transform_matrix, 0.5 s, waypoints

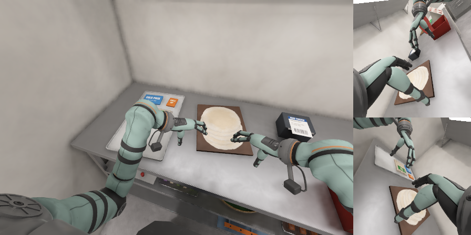R 414 -89 1031, 18 25 -95, 55 78 31, 81, tips 13 -10 103, 18 89 104, 3 90 106. L 416 85 1030, 18 -25 -95, -55 78 -31, 81, tips 13 10 103, 18 -89 104, 3 -90 105. Base. Head 19 41. Camera 105 28 1441, 67 24 -70, 32 -95 -2
right matrix: -0.816 0.550 0.177 0.414 0.577 0.777 0.251 -0.089 0.000 0.307 -0.952 1.031; gripper: 0.081; thumb: 0.013 -0.010 0.103; index: 0.018 0.089 0.104; middle: 0.003 0.090 0.106
left matrix: -0.819 -0.546 0.177 0.416 -0.574 0.778 -0.253 0.085 0.000 -0.309 -0.951 1.030; gripper: 0.081; thumb: 0.013 0.010 0.103; index: 0.018 -0.089 0.104; middle: 0.003 -0.090 0.105
base: 0.000 0.000 0.000
head: 0.331 0.719

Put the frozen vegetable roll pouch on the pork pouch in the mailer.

right matrix: -0.816 0.553 0.172 0.414 0.579 0.775 0.254 -0.089 0.007 0.307 -0.952 1.031; thumb: 0.013 -0.010 0.104; index: 0.018 0.090 0.104; middle: 0.003 0.090 0.105
left matrix: -0.817 -0.547 0.180 0.416 -0.576 0.777 -0.254 0.085 -0.001 -0.311 -0.950 1.030; thumb: 0.013 0.010 0.104; index: 0.018 -0.089 0.105
base: 0.002 0.131 0.001
head: 0.328 0.720
